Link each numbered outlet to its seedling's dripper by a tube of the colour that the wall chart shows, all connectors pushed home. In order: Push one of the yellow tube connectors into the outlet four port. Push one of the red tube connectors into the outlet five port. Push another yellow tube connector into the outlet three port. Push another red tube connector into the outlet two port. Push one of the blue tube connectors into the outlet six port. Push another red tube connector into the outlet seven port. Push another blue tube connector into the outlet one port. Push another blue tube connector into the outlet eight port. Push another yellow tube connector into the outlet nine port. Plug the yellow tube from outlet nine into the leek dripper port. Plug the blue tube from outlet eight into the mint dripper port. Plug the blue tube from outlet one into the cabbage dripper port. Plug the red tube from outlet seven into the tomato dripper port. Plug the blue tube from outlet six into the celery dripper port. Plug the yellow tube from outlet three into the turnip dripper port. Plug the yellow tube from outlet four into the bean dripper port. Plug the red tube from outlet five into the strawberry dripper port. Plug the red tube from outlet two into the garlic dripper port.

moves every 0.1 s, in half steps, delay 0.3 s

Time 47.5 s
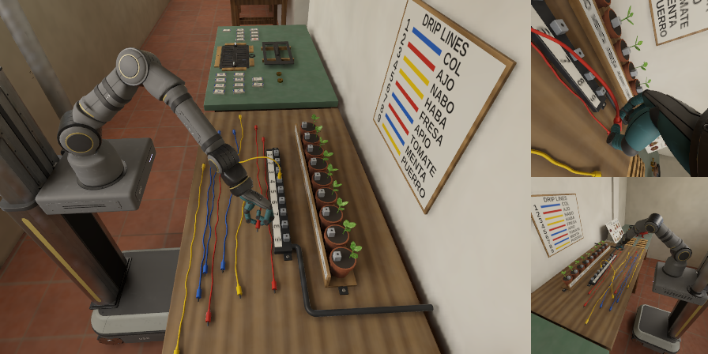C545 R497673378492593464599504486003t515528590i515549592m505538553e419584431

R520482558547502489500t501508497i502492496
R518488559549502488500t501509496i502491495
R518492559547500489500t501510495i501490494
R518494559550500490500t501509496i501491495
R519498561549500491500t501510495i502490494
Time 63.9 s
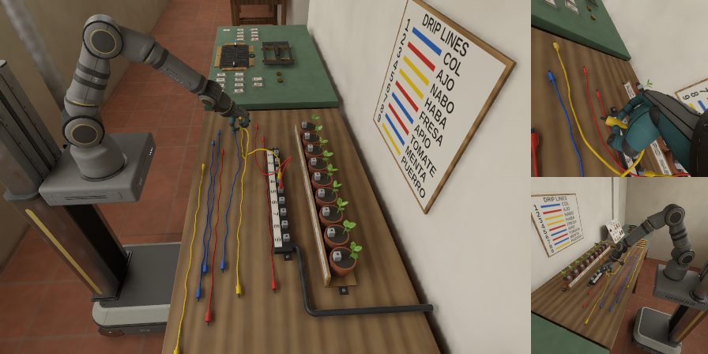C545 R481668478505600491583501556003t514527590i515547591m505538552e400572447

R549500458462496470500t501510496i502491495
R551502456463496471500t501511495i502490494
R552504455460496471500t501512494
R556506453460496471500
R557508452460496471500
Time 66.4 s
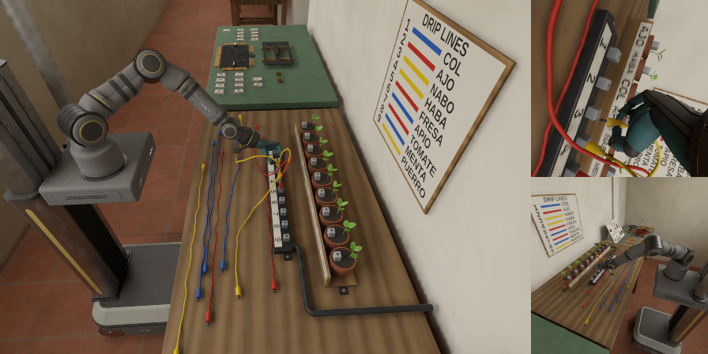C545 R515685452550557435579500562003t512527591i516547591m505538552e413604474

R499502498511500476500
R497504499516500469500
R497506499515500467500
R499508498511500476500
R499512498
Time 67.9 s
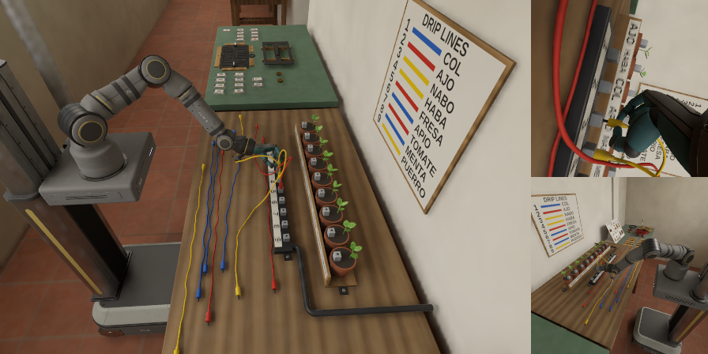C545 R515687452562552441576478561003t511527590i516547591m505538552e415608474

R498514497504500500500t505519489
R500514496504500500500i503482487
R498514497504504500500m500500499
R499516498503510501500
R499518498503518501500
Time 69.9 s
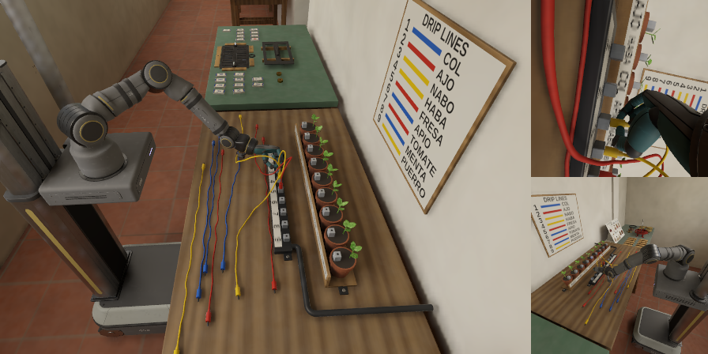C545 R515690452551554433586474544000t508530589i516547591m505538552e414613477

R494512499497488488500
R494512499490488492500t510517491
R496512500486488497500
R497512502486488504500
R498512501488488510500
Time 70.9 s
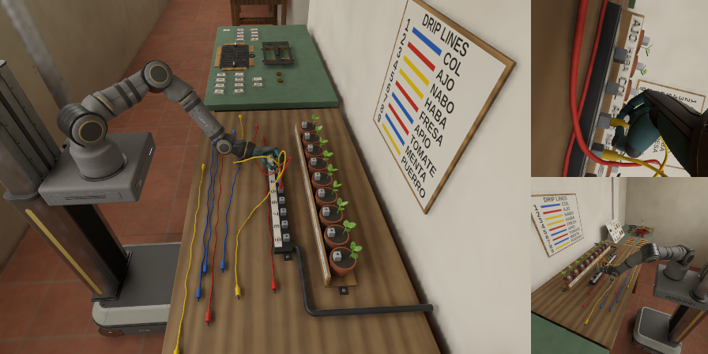C545 R515690452562551441577474559001t509529589i516547591m505538552e415612475

hold
hold
hold
R499506498t508513494i503485490
R499502498t503505498i501494497
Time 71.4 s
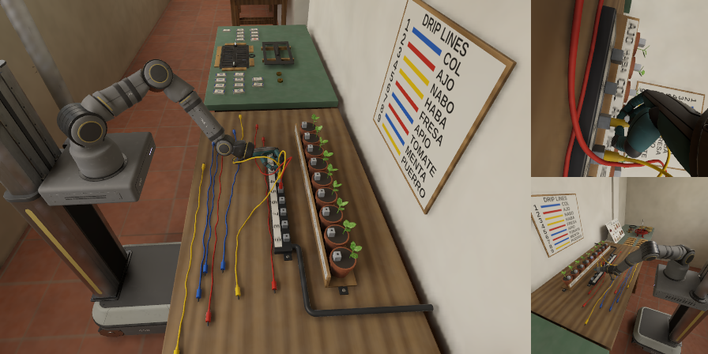C545 R515690452564552444575471559001t509530589i516547591m505538552e416612474

R499500498t500499500i500500501
R496498500t500499500i500501500
R483488511t500498500i500501500
R469470522501500502500t500498500i500502499
R459446526510502505500t500494501i499506499m500500502
R457428522522504512500t503495501i499507499m500499505
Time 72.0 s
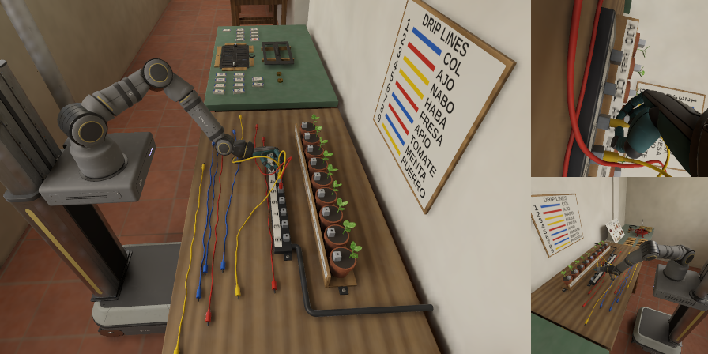C545 R514690452564553444575472559003t508528589i515550592m505538552e415610474

R467420516532506518500t504497501i499505500
R476420510540506522500t504499500m500500505
R485424514543506523500t503500500m500500505
R490428518545506523500
R493434526545506523500m500499503
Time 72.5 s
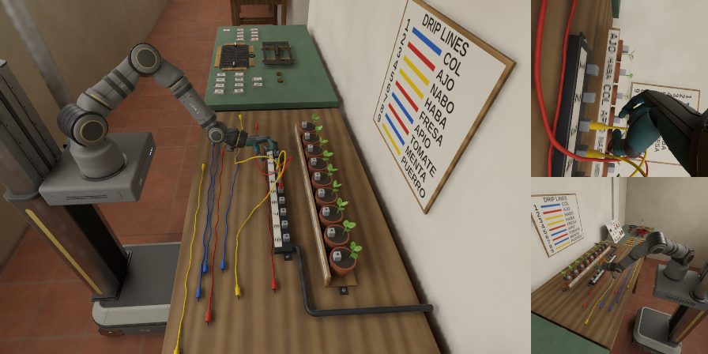C545 R507678457559563450578470554012t512522590i515556591m505537557e408592471

R495440529544506525500
R497448533543506523500m500500501
R497456537543508523500
R496468543545508523500
R495482548545506523500
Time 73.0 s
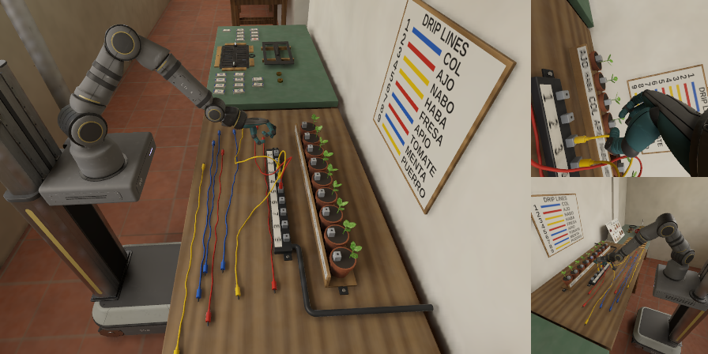C545 R504665463544585472586469540011t514522590i514557592m505536562e403578458

R495498548545506523500
R495512548544506525500
R495524545544506525500
R497530544545506523500
R498536542544506522500
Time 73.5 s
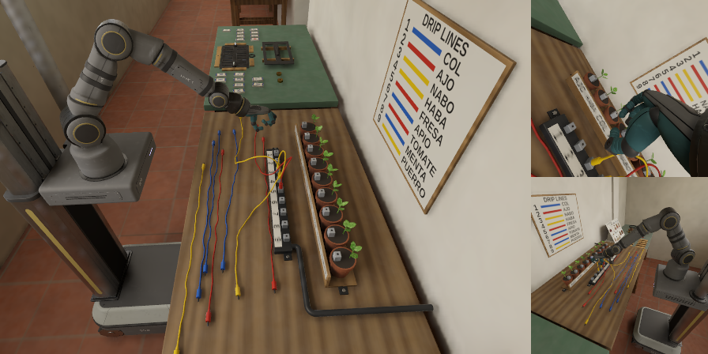C545 R502661473528596499593473526012t514522590i514557592m505537562e405576448

R496540538545506523500
R496544535545506523500
R497548533545506523500
R499552532545508523500
R498558530544508522500
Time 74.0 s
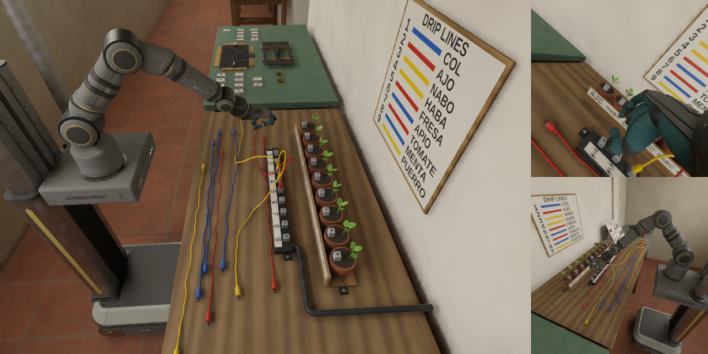C545 R501668484512595528597483515012t514522590i514557592m505537562e415581436

R498562530544506522500
R498568527546506521500
R499574524544506522500
R498582520542506521500
R497580518530504514500
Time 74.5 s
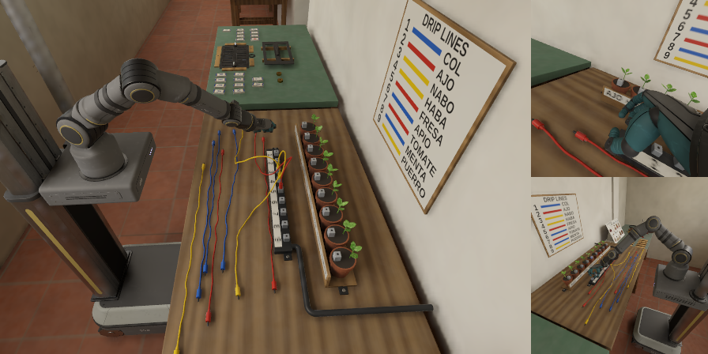C545 R500679492499582557600497507012t514522590i514557592m505537562e427598420

R498572515
R497548511
hold
hold
hold
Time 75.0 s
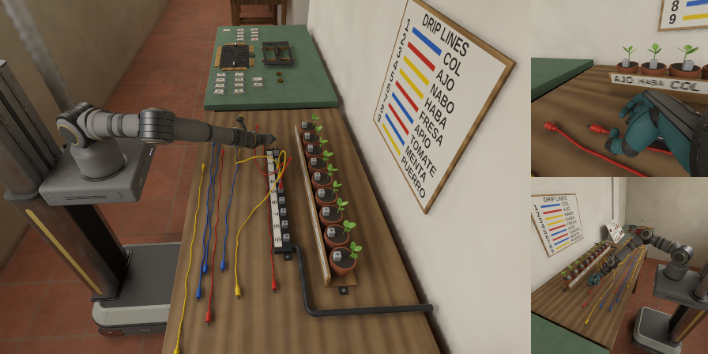C545 R500694496493567574600507504012t514522590i514557592m505537562e431621412

hold
R497504514
R496508531500498500500
R494516546500496500500
R494522551
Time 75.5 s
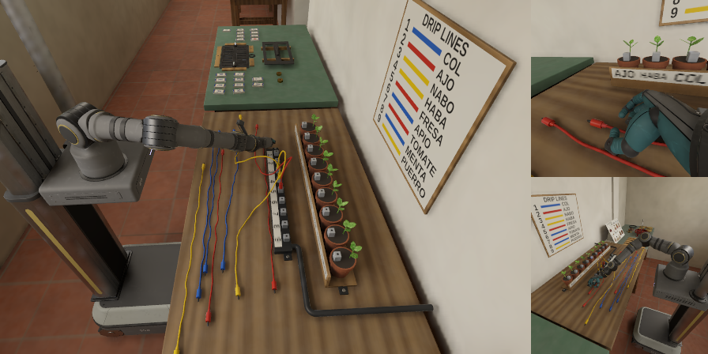C545 R499696497493567574600507504012t514522590i514557592m505537562e432622412

R496524538
R497524521
R499518506
R498510501
hold
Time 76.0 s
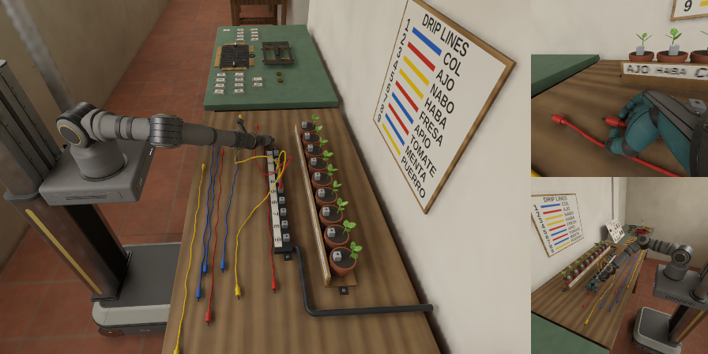C545 R498701506491567574600507505012t514522590i514557592m505537562e433626419

Rm500500501
hold
Rt501499501
Ri499501501
Rt501505500i500496501
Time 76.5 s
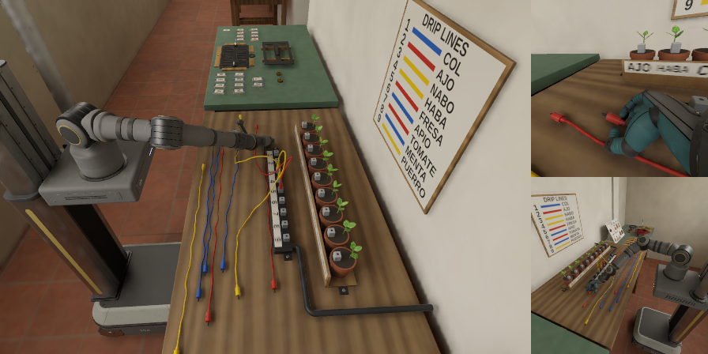C545 R498701506492567574600506505011t514522590i515556591m505536562e434626419

hold
Ri500495500
Ri499500500
hold
Rt499501500
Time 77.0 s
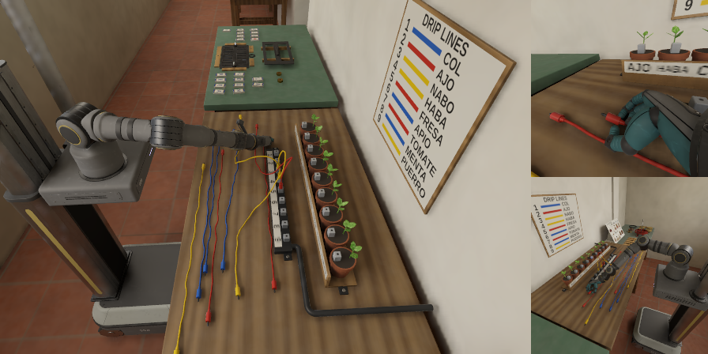C545 R498701506492567574600506505006t515526591i515554592m505536562e434626419

Rt499502500i500501500
hold
Rt500503500
Rt500503500
hold
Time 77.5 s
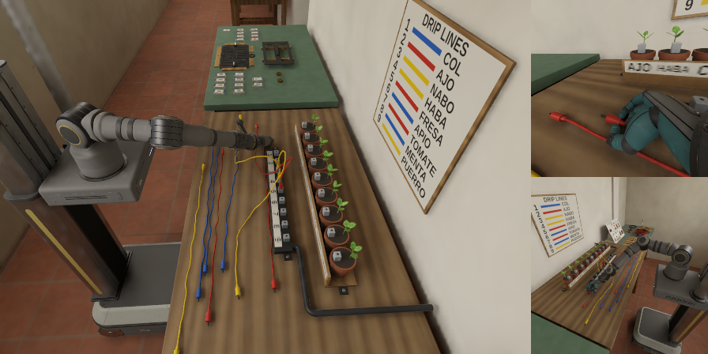C545 R498701506492567574600506505005t515528591i515554591m505536562e434626419

Rt500503500
Rt500499499
Rt500501498i500498499m500500499
Rt500503497i501495499m500500497
Rt500505497i501495498
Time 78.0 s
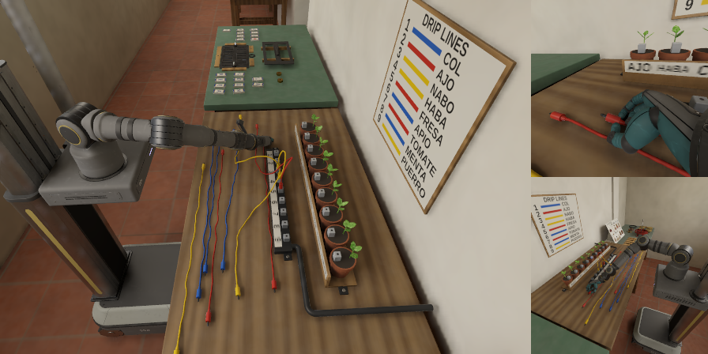C545 R498701506492567574600506505003t515530591i515554591m505536562e434626419

Rm500500497
Ri500496499
Rm500500497
hold
Rm501500497
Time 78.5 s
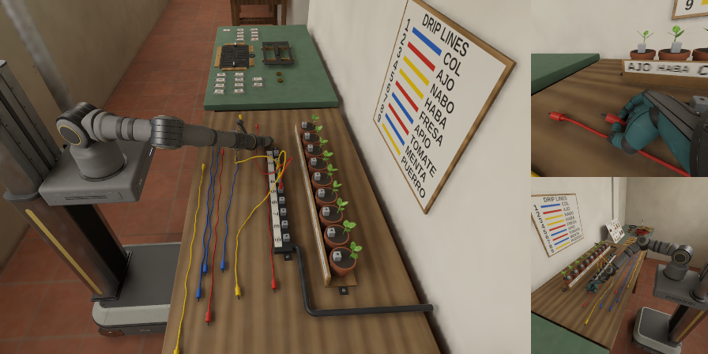C545 R498702506492567574600506505001t516531589i515552590m505537559e434626419

hold
R499500498t500506498i501495498m500500498
R499484498t501509496i502492496m500500498
R500464500498498501500t501510495i502491496m500500498
R500440500488496496500t500508496i501492497m500500498
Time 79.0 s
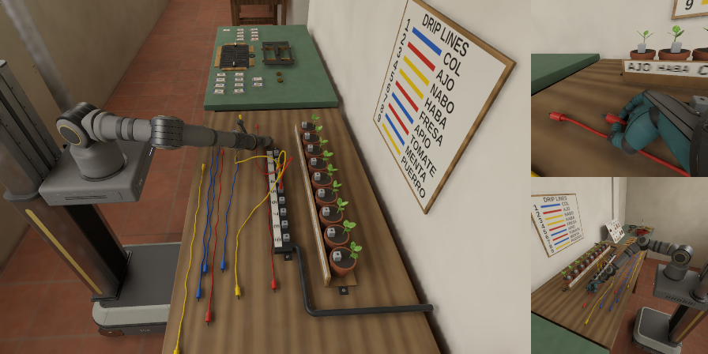C545 R498702506492567574600506505001t515531589i515552590m505537556e434626419

R500428500475492490500t500505498i500495498m500501498
R501424494464492485500t500504499i500497499
R502428492458490482500t500504498i500496498
R506432487457490480500t501506497i501495498
R508436486457490480500t501507496i501494497
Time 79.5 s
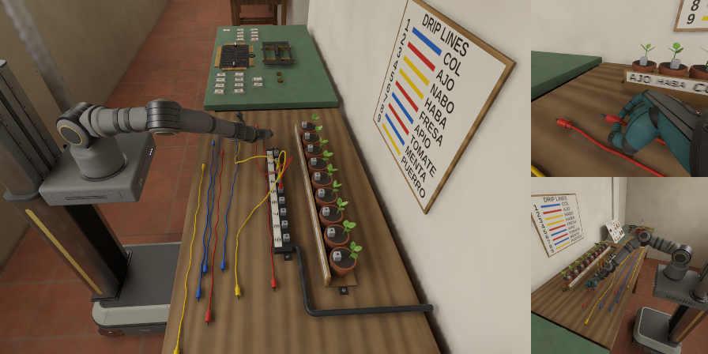C545 R498690505493577563600502509001t515531590i515552591m505538552e432611425

R508440483457490480500t501508496i501493497
R509442480457492480500t501509495i502492496
R509446478457492480500t501510495i502491496
R510450475457490480500
R508456471455490481500i501490496
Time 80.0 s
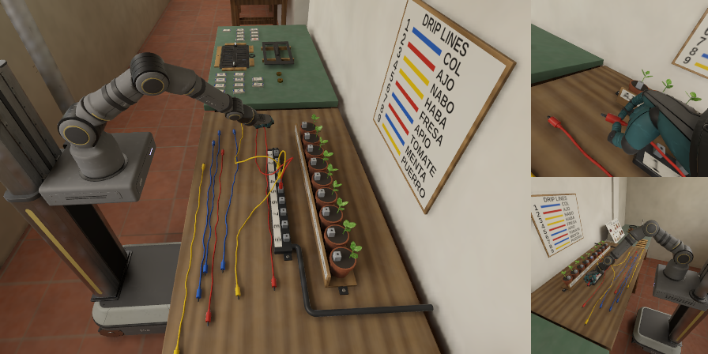C545 R500679502501592539598492517001t515531590i515551591m505538552e422591443

R510462468455490481500
R511468465457490480500
R512474462457490480500
R512480459456490478500
R511484458454490479500i502492496
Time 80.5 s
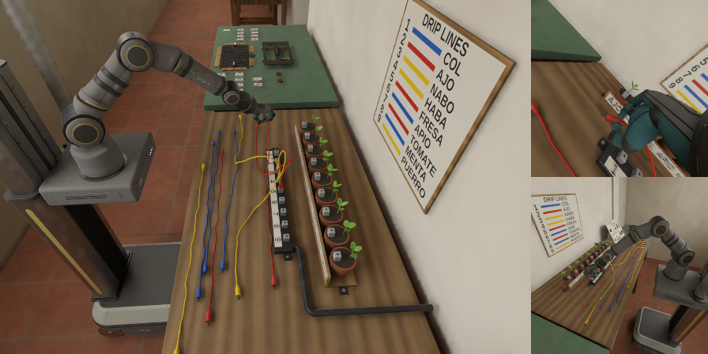C545 R502670495513599510595485527001t515531590i515551591m505538552e411585458

R510490456455490481500t501508495
R511492453457490480500t501509495
R511496453457490480500t501508496i501493496
R511500450457492480500t500507496i500494497
R512504452457492480500t500508495i500493496
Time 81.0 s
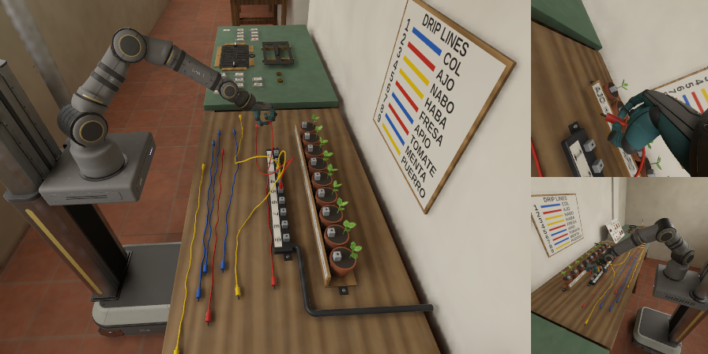C545 R505667486528594480590482540001t515531590i516551591m505538552e404586468

R513506449457490480500t500507496i500494497
R515510448457490480500t501506497i501495498
R516516447457490480500t501505498i501496499
R521526451457490480500t501506497i501495498
R525540456457490480500t500505498
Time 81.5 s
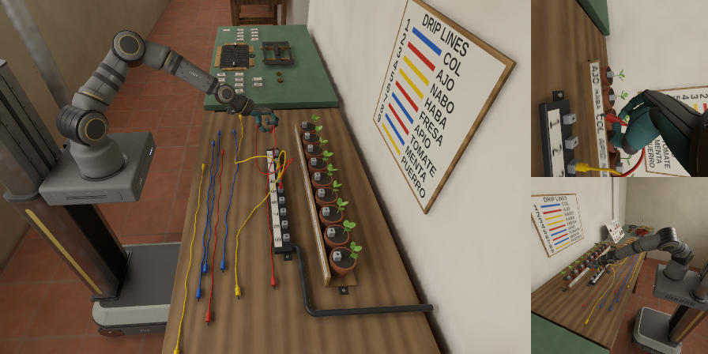C545 R508667475543579456584483551001t515531590i515551591m505538552e399594479

R525558465463492483500t501506497
R523572473473494486500t501507496i501493497
R517574485t501509495i501492496
R508564490t500507496i501494497
R502540496t500506497i501495498
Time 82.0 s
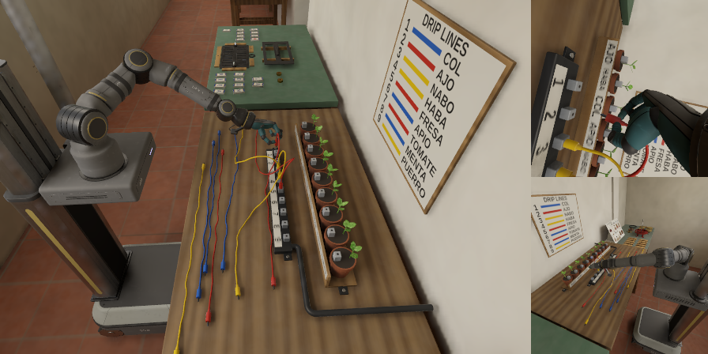C545 R513676466555558439579489561001t515531590i515551591m505538552e398615488

R501520497t500504498i500496498
hold
Ri501496498
hold
hold
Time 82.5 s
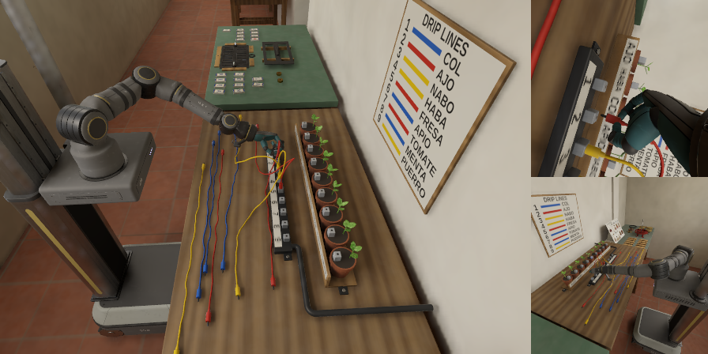C545 R514685465556555438578489562001t515531590i515551591m505538552e399625489

hold
hold
hold
hold
hold
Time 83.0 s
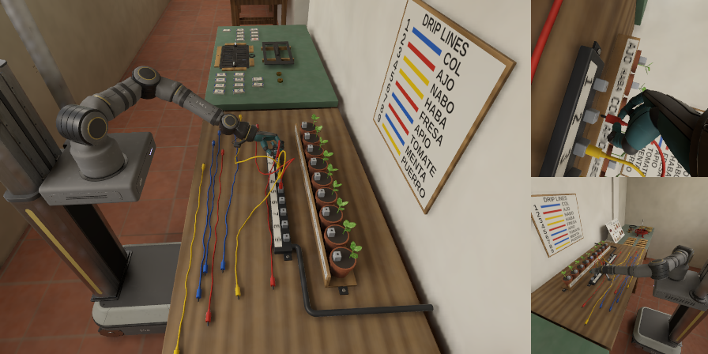C545 R514685465556555438578489561001t515531590i515551591m505538552e399625489

hold
hold
hold
hold
R499500494498500508500
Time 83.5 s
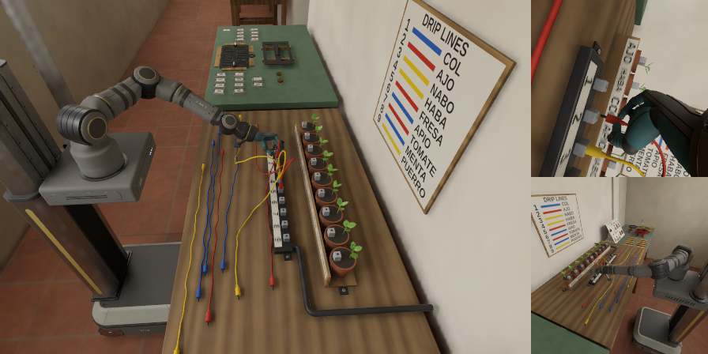C545 R514685465556555438578489561001t515531590i515551591m505538552e399625489

R496500490499500513500
R497502492499500513500
R499506494
R501512497
R501512497
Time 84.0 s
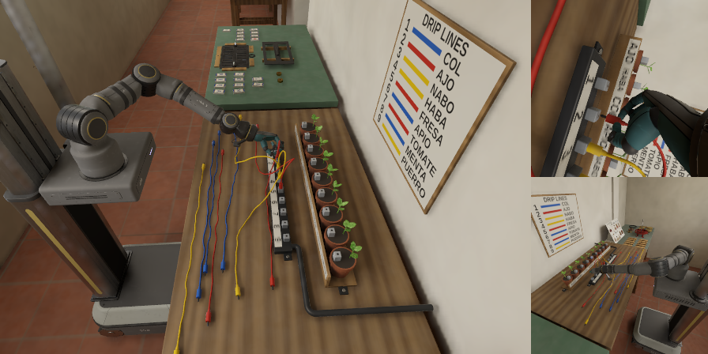C545 R514685464553557438579494562001t515531590i515551591m505538552e401621488

R501510497
Rt501505498
Rt502506497i501495498
Rt502508497i501493498
Rt502509496i501492497
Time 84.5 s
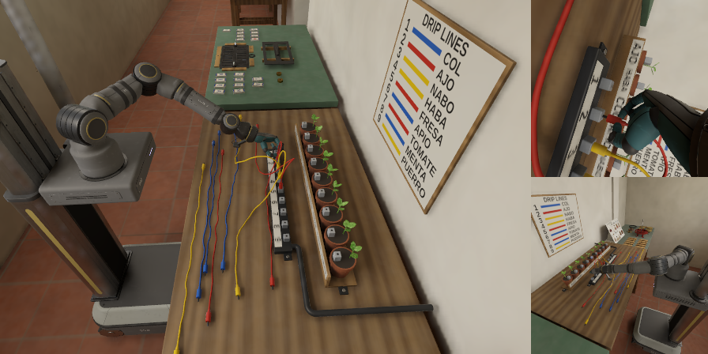C545 R514686464553558438579495562001t514531590i515552591m505538552e402621488

Ri501491496
R501504497t504515491i503486492m500499501
R501508497503500498500t504518489i503484490
R500512496505500497500
R501514497506500499500i503483490
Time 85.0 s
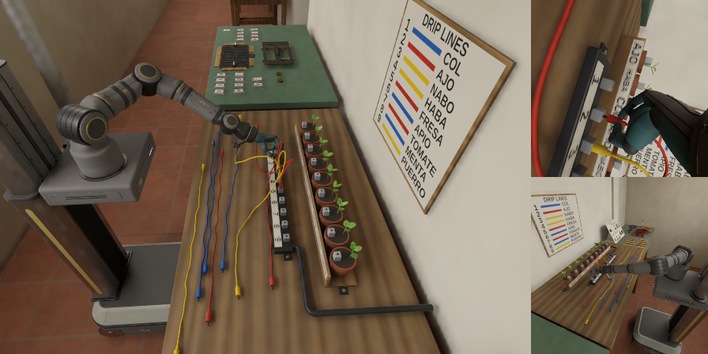C545 R514687464553558438579495562001t514531590i515551591m505538552e402621488

R501516497504496500500i503483490
R500516496504488500500
R501518494502482499500
R501518494502478499500
R502518496500476500500
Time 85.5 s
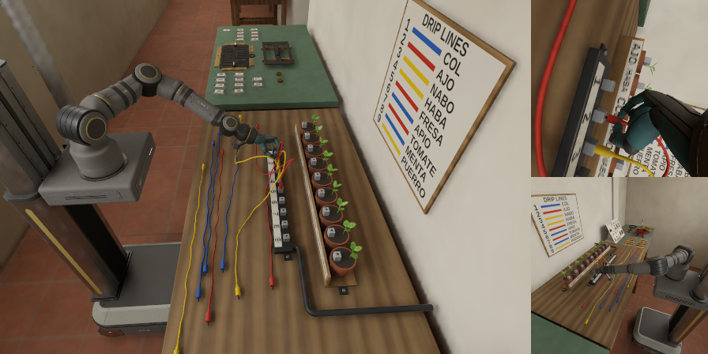C545 R514688464555559441577491563000t512532589i515552591m505537553e402621487

R502518496501476502500
R502516496499480503500
R501510497
hold
R502510499500498500500
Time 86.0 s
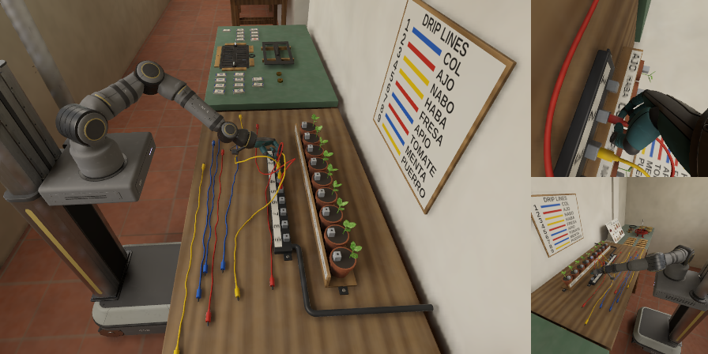C545 R514689464564559451566490574000t512532589i515552591m505537553e406618484

hold
hold
R502504499498498501500t506514493i503487493
R502500499497500502500t502505498i501495498
Rt500499500i499500500
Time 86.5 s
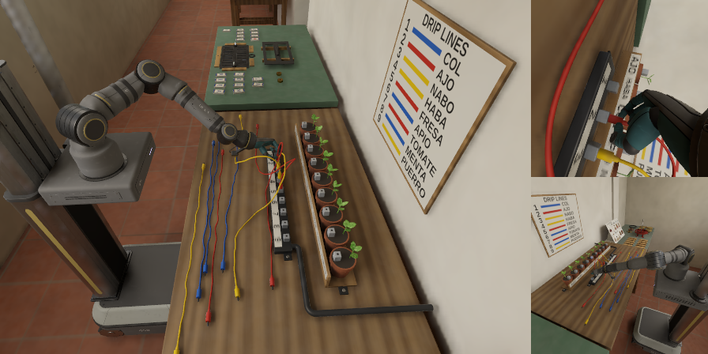C545 R514689464565559453564490576000t512532589i515552591m505537553e407617484

R500498500t499499500i499501500
R488488507t499498500i499502500
R475470516t500498500i500502500
R459438521t499495501i499504500
R452412518t501494501i500503500m500499503
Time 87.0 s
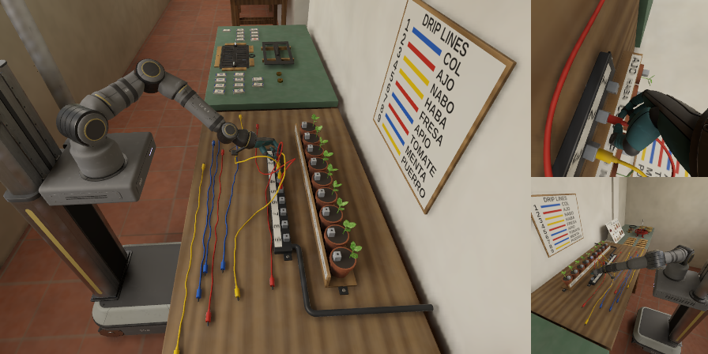C545 R513689464565559452564492576003t512530590i515553591m505537553e406616484

R455394495501508502500m500500505
R461390468500514504500t502496500m500500505
R468394438499522506500m500500505
R474402417499526506500m500500504
R474422398500530507500t501499500m500500503
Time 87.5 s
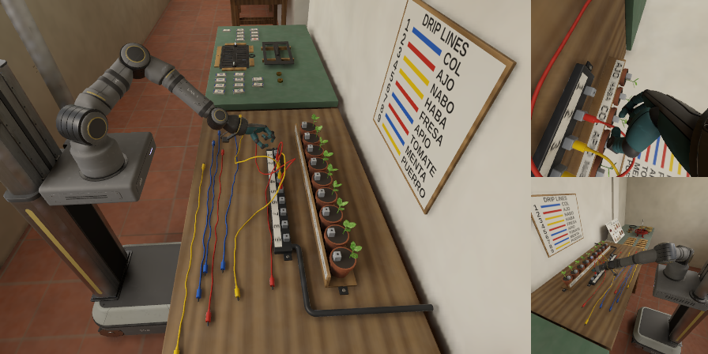C545 R505671466563560450567492574010t513524590i515557591m505537558e396600484

R473442385500530507500m500500502
R472464376500530507500
R470480373499530506500
R471490372499528506500
R472494376500526504500
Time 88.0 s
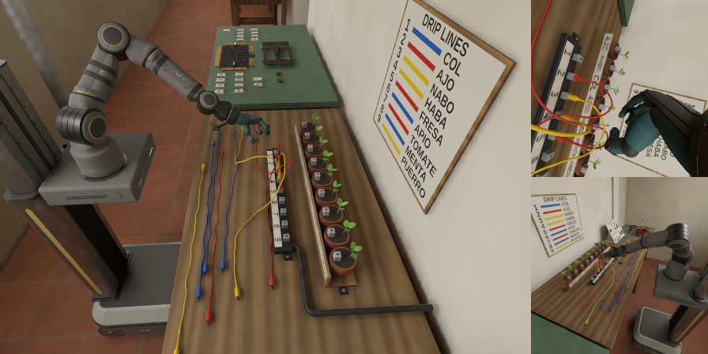C545 R498656445549562439580495560012t514522590i515557591m505537562e391585475

R475498393500522504500
R478500412499516503500
R487500445
hold
R499500491500502500500
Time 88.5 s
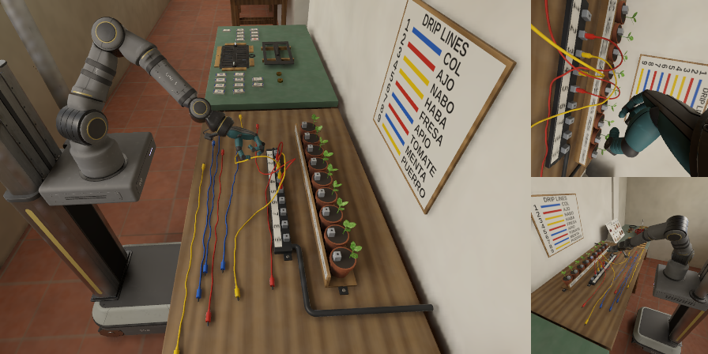C545 R492655421536563431589498545012t514522590i515557591m505537562e394580469

hold
hold
hold
B500496500
B500485500
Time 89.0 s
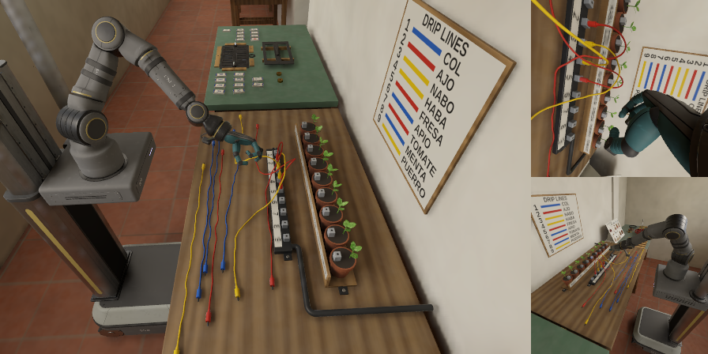C545 R491655417534563430590498543012t514522590i515557591m505537562e395580468

B500474500
B500472500
B500482500
hold
hold
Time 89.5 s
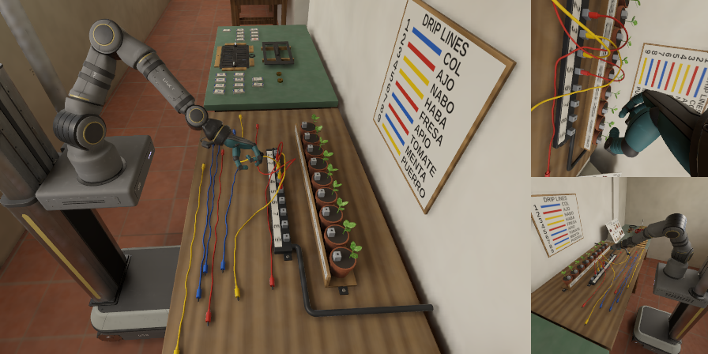C545 R492655408534563430590498543012t514522590i515557591m505537562e396580460

hold
hold
R497506476500504500500
R494512457501508502500
R488522425500516504500
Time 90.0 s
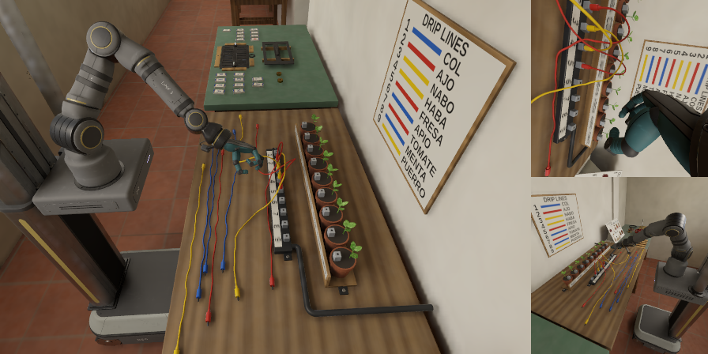C545 R492655408534563430590498543012t514522590i515557591m505537562e396580458

R483528405500522504500
R473534389499528506500
R465536385499530506500
R457540383500532507500
R452542386500532507500
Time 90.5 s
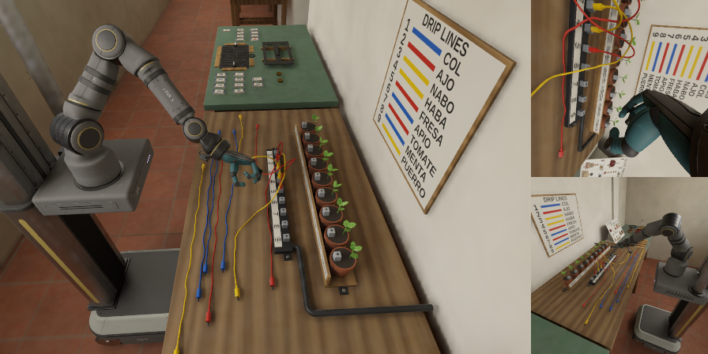C545 R489659393525564427595500532012t514522590i515557591m505537562e402582456

R448550391500530507500
R447556396500528507500
R445564405500524504500
R447566415500520504500
R460564436
